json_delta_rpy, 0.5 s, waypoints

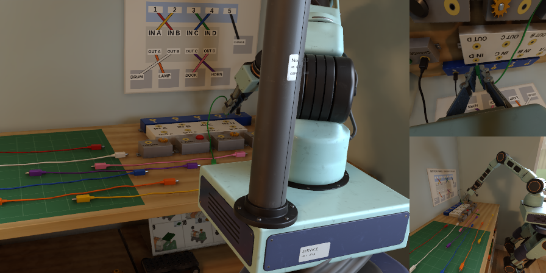R 716 -185 83, 62 17 -77, -26 97 0, 12. Base. Camera -597 453 501, 87 -37 -34, -37 -93 6

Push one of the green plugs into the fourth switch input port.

{"arm": {"position": {"x": -0.2, "y": -0.9, "z": -9.7}, "grip": 0.00}, "base": {"forward": -0.6, "left": -0.2, "turn_left": 0.0}}
